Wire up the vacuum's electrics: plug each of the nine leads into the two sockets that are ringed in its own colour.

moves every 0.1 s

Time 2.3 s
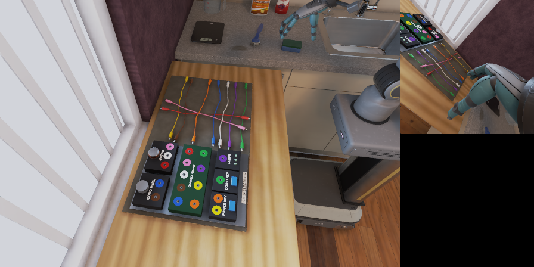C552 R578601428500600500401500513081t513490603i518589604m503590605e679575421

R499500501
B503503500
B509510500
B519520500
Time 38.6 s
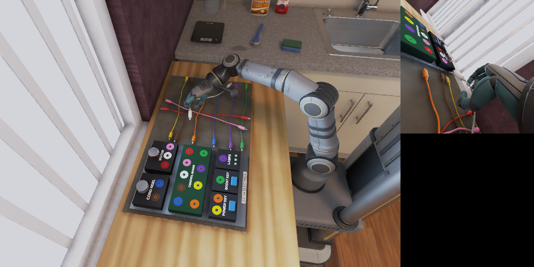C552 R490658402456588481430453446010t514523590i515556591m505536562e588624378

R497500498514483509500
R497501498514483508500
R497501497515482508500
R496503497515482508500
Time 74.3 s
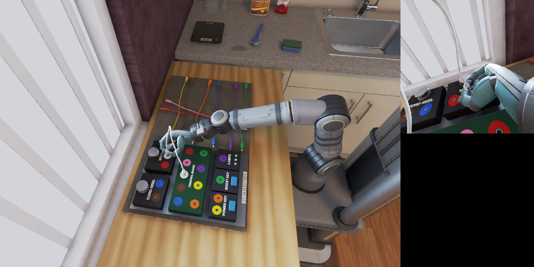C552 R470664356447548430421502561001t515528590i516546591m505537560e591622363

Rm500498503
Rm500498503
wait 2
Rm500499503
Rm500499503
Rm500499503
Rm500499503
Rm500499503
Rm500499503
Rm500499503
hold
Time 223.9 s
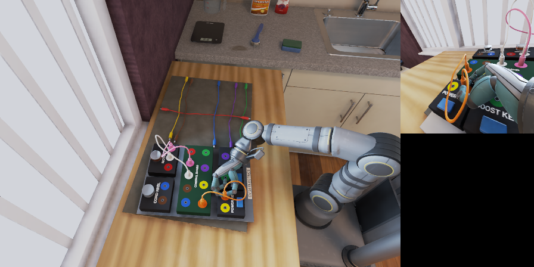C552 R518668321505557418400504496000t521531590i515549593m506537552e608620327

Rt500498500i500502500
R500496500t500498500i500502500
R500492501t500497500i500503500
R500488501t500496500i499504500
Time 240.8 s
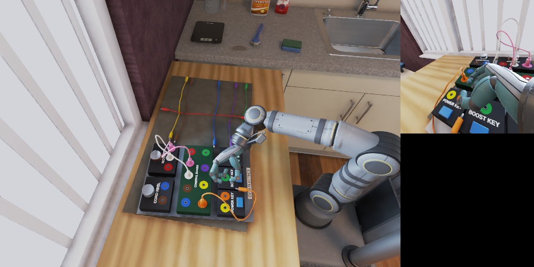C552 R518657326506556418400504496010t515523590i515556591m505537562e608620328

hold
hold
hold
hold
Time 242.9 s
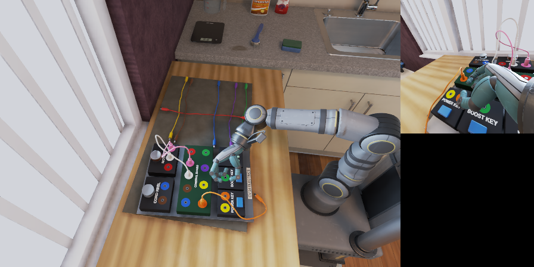C552 R518657327506556418400504496010t515523590i515556591m505537562e615620343

R485499484 B490486500
R485499485 B491486500
R485499484 B491486500
R485500485 B490487500
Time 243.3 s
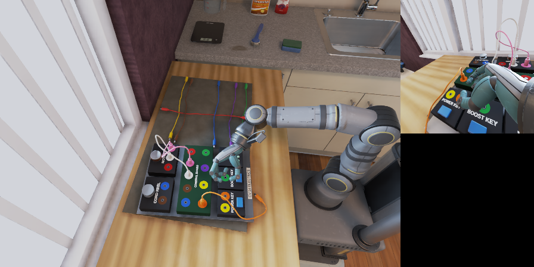C552 R518657327506556418400504496010t515523590i515556591m505537562e617620350

R486500485 B490487500
R486500485 B491487499
R486500486 B492488499
R487500488 B492489500
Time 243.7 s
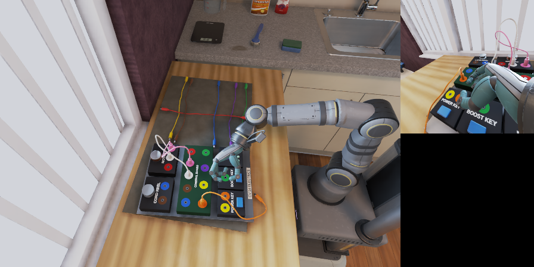C552 R518657327506556418400504496010t515523590i515556591m505537562e618620356

R488500487 B493490500
R490499489 B493490500
R490500490 B494491500
R492499492 B495492500
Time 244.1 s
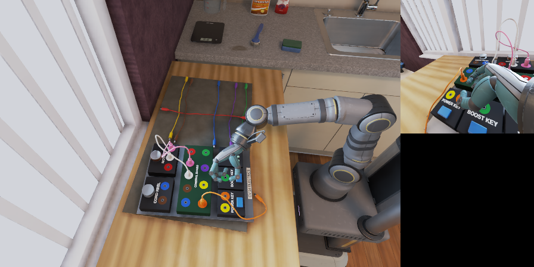C552 R518657327506556418400504496010t515523590i515556591m505537562e619621361

R492500493 B496494500
R493500494 B496495500
R495500495 B497496500
R497500497
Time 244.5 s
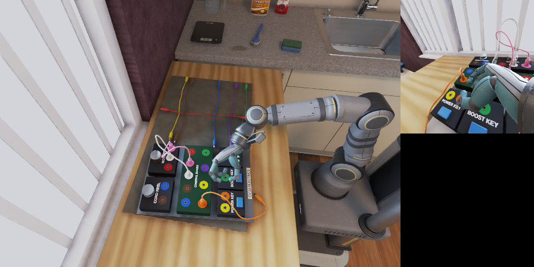C552 R518657327505556418400504496010t515523590i515556591m505537562e619621364

hold
R498500499
hold
hold
hold
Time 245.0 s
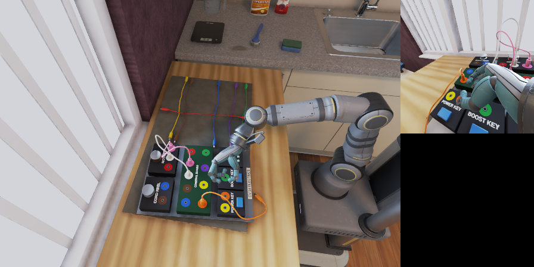C552 R517657326506556418400504496010t515523590i515556591m505537562e618621364

R504498502503498502500
R508496503507496504500
R514494504512493507500
R518493504515492509500
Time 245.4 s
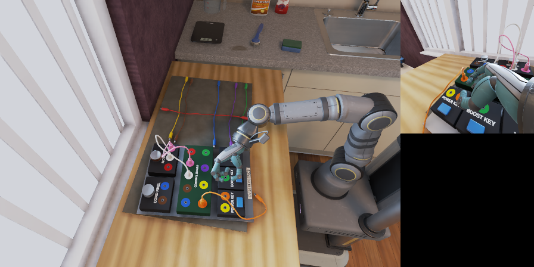C552 R519656327506562422400501493010t515523590i515556591m505537562e620621363

R521493504518490510500
R521494503519490510500
R520496501519489510500
R517497499519489511500
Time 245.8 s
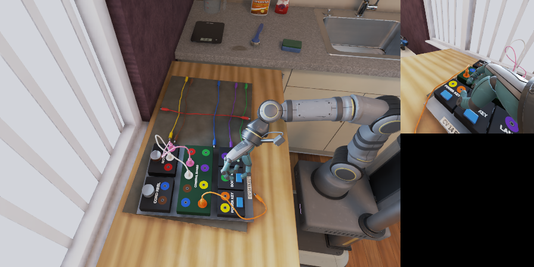C552 R527655328506579439403491479010t515523590i515556591m505537562e626620360

R515499498519489511500
R515500497519489511500
R515501496519490510500
R515502496518490510500
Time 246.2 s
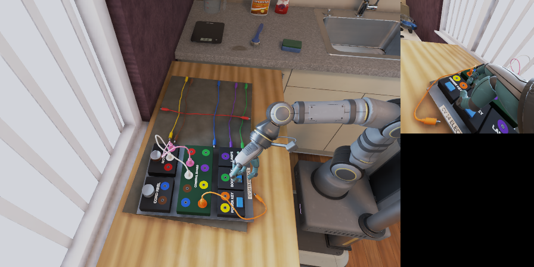C552 R532656327502591458407486465010t515523590i515556591m505537562e632620356

R514502495518490510500
R514502496519489511500
R515502495519489511500
R515502496519489511500
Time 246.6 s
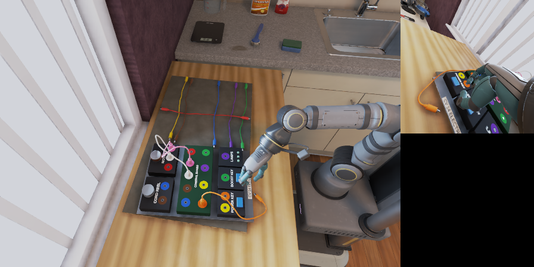C552 R537657326494597478414483451010t515523590i515556591m505537562e638620353

R515503496519490510500
R515503496519490510500
R515504495519490510500
R515504495519489511500
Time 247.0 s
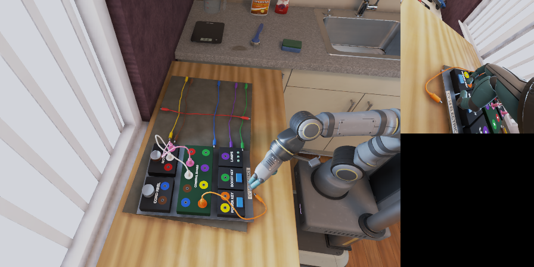C552 R541658325484599498423486438010t515523590i515556591m505537562e644621350

R514505495519489511500
R513506495518489511500
R513510495518490510500
R513515495518490510500e522509490
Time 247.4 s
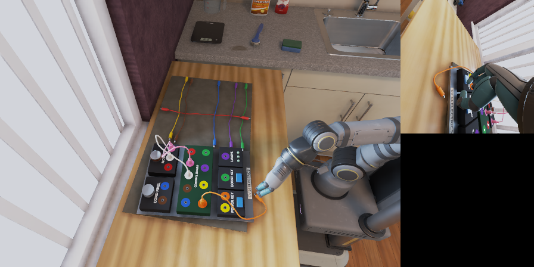C552 R545660324472595514431491428010t515523590i515556591m505537562e651623347

R513524493517491510500
R511531492515492509500
R508530493512494506500
R505524495509495504500
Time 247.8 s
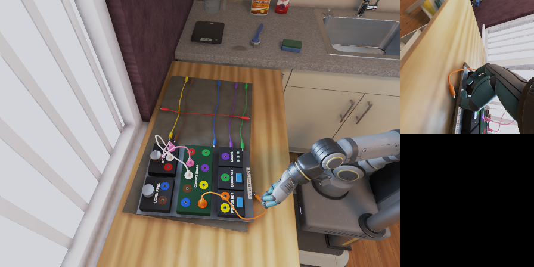C552 R548668322461588527439498421010t515523590i515556591m505537562e658626345

R502514498505497502500
R501507499
hold
hold
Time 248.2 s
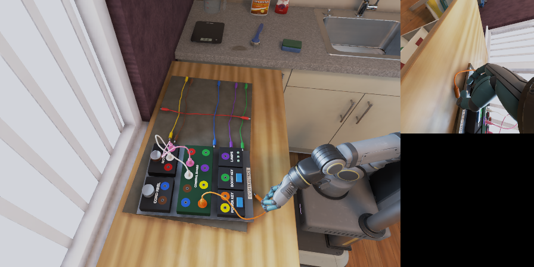C552 R549672321458586530441500419010t515523590i515556591m505537562e659626345

hold
R497503503501500502500
R494507504502500503500
R492513506503501505500
R490517508504501506500
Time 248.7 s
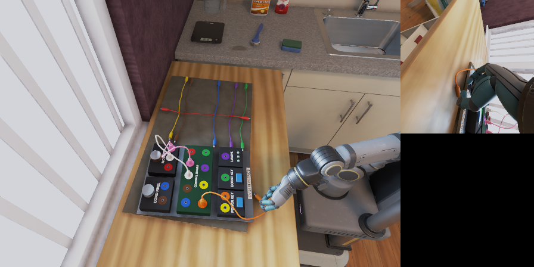C552 R548674322456584532441500419010t515523590i515556591m505537562e658626345

R492517507
R495515505502500503500
R498511502
R499507501
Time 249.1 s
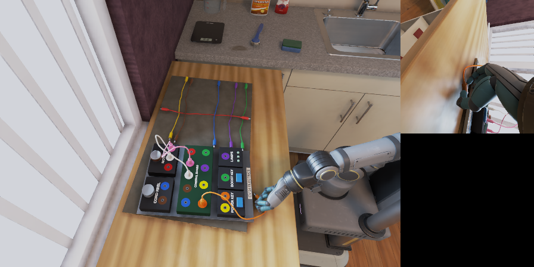C552 R546679324453581535441500419010t515523590i515556591m505537562e657626345

hold
R499502501
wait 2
Rt500502500i500498500
Rt500505500i500496500
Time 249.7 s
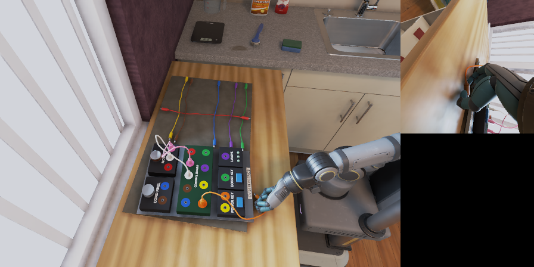C552 R546679324452581535441500419010t514524590i515555591m505537562e657626345

hold
Ri500496500
Ri500496500
Ri500496500
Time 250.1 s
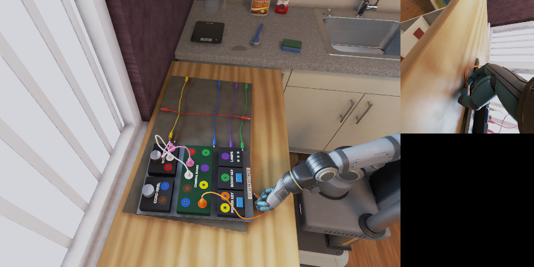C552 R546679324452581535441499419004t514528590i515552591m505537562e657626345

Rt500501500i500496500
Rt500499499i500498499
Rt501504497i501494497m500500498
Rt502509495i502491495m500500497
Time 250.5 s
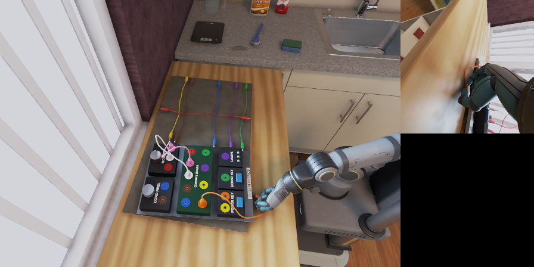C552 R546680324452581535441500419002t514528589i515549590m505537561e657626345

R500500501t502511495i502490495
R500497501t501508497i501493498m500500497
R500493501t501510496i501492497m500500497
R499487501t501506498i501495499
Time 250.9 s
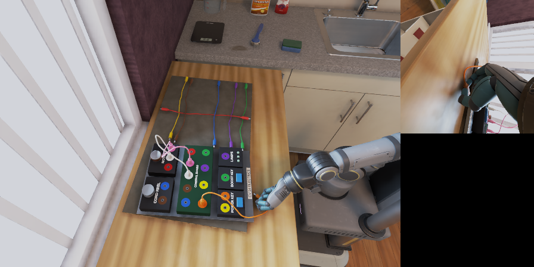C552 R546678324453581535441500419002t514528590i515549591m505537557e657626345

R499484501t501505498i501496498m500500497
R499484500
R499488501m500500498
R499492501m500500498
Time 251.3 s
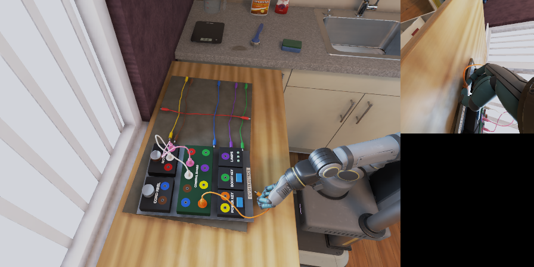C552 R546674324452581535441500419002t515528590i516549591m505537555e658626345

hold
hold
Rm500501499
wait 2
R500493500497501497500
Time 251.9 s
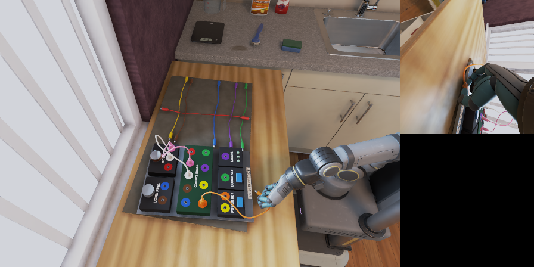C552 R546673324453581535441500419002t515528590i516549591m505538553e658626345

R501484500493502494500
R502473499489504491500
R502466499485505488500e491497500
R502461499483506487500e488495500
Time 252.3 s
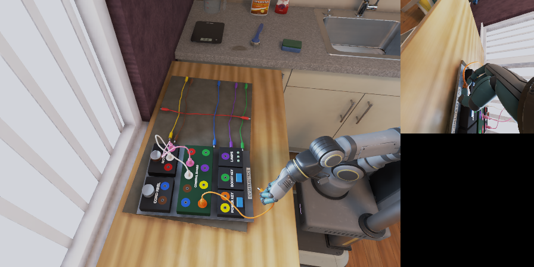C552 R547665323463589526437496422002t515528590i516549591m505538553e656625345

R502459500482506486500e485494502
R503459500482506485500
R503460500482505485500
R501462500482505485500
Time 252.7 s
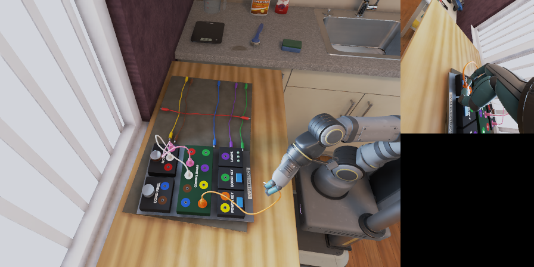C552 R549652322479597508431491428002t515528590i516549591m505538553e651623346

R499465500482506486500
R495470500482506486500
R491475501482506486500
R486482502482506485500
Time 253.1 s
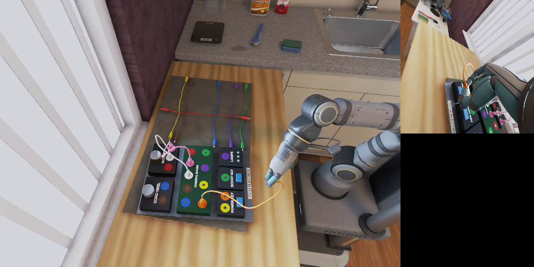C552 R548642321495599489425489435002t515528590i516549591m505538553e644621350

R483488502481506485500
R479494503481506486500
R476499503482506486500
R472505503482506486500
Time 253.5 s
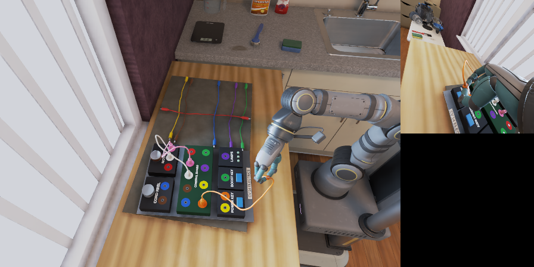C552 R541640321509594468419489443002t515528590i516549591m505538553e634620355

R468509503482506486500
R466513504482506486500
R465514504482506486500
R465516504482506486500
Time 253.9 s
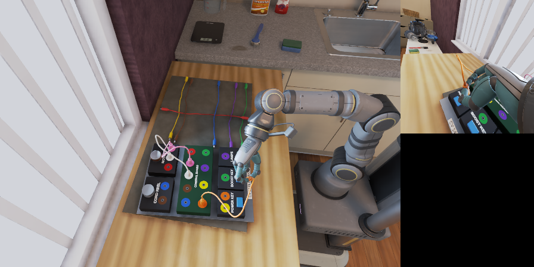C552 R531644321521583449413492451002t515528590i516549591m505538553e621621362

R466516504481506486500
R467517504481506486500
R470519503482506486500
R477527500484506487500
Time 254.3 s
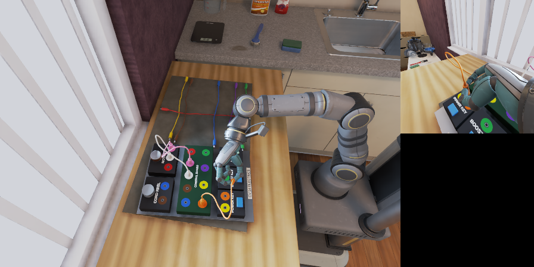C552 R521649322529567431409496458002t515528590i516549591m505538553e609624368

R486534497487505489500
R494533496490504492500
R498527496493503495500
R500516498
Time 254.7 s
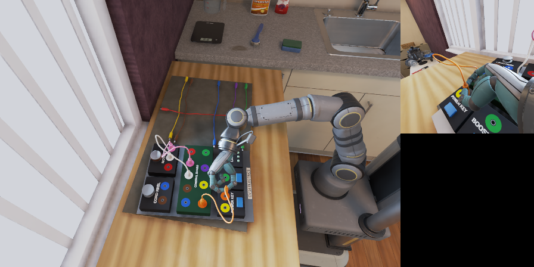C552 R518658320532556423408500462002t515528590i516549591m505538553e605627370

hold
hold
R500500500
hold
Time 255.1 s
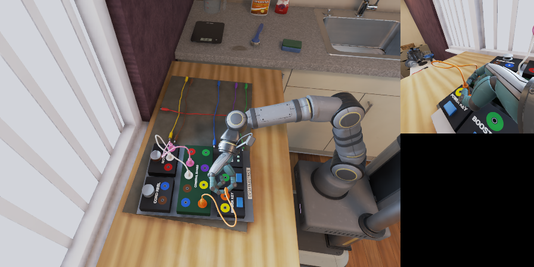C552 R518660320532555422407500462002t515528590i516549591m505538553e605627370

hold
R501502501503500500500
R501504501505500500500
R501506501508500499500
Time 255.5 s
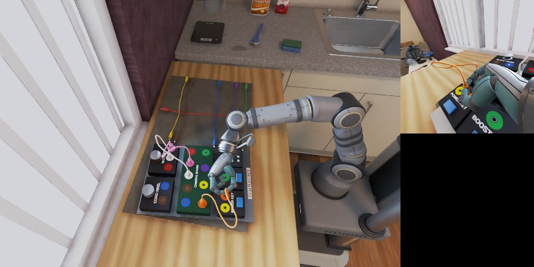C552 R519661320532557424407501462002t515528590i516549591m505538553e605627370

R501506501508500499500
R501506501
R500505501503500500500
R500504501
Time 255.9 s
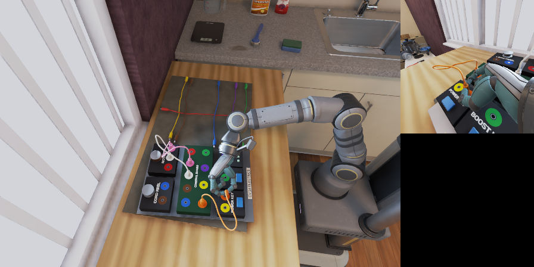C552 R519663320532561428407504462002t515528590i516549591m505538553e605626369

R499503501
R500503501
R499503500
Rt501507496
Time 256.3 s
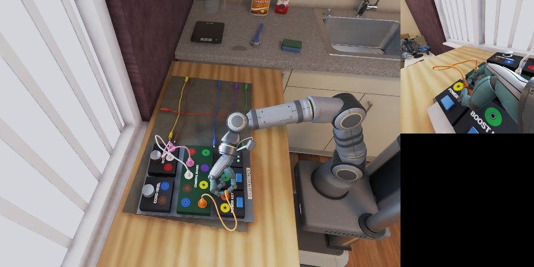C552 R519664320532562428407504462002t515528590i516549591m505538553e605626369

Rt501508496i500494498
Rt501509495i501493497
R500501501t501510495i502492496
Rt501511494i502490495
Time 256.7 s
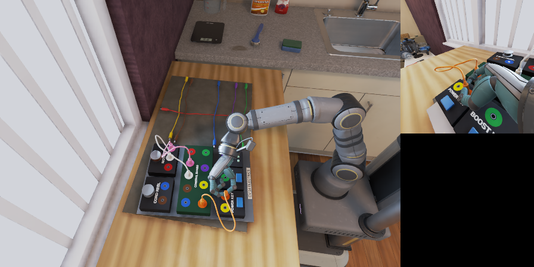C552 R519664320532562428407504462002t516529589i516549591m505538553e605627369

Rt501512494
Rt500513494i501489494
hold
hold
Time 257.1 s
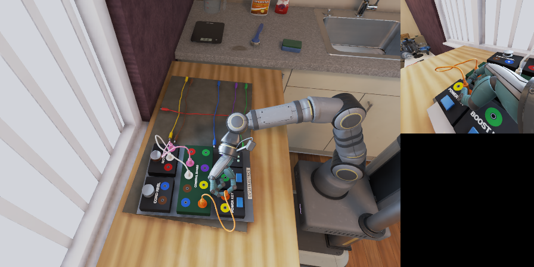C552 R519664320532562428407504462002t516529590i516549591m505538553e605627369

hold
hold
hold
hold
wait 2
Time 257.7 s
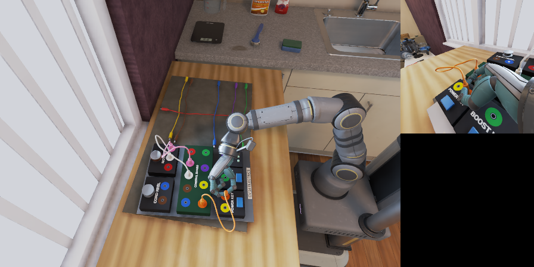C552 R519664320532562428407504462001t516529590i516549591m505538553e605626369

hold
hold
Rt500515492i502486492
Rt501519488i503482488
hold
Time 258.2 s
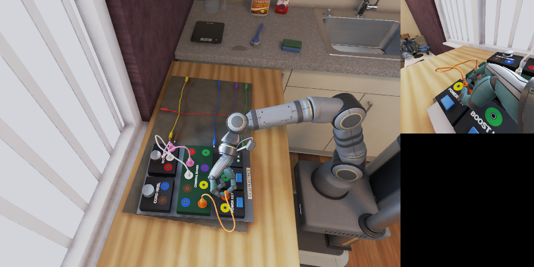C552 R519664320532562428407504462001t516529590i516549591m505538553e605626369

Rt501520487i503481487
hold
hold
hold
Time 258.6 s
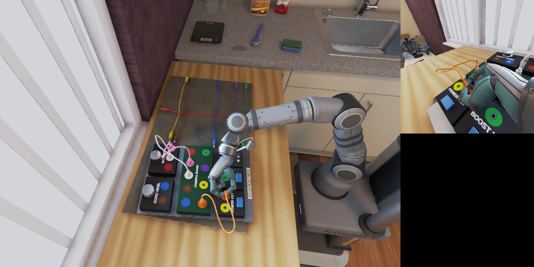C552 R519664320532562428407504462001t516530590i516548592m505538553e605626369

hold
Rt501518489i503483489m499496504
Rm499499508
Rm499500508
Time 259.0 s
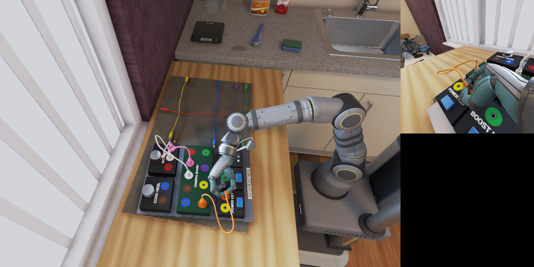C552 R519664320532562428407504462000t516530590i516548592m505535558e605626369

Rm500500508
Rm500499506
Rm500498505
Rm500498505
Rm500498505
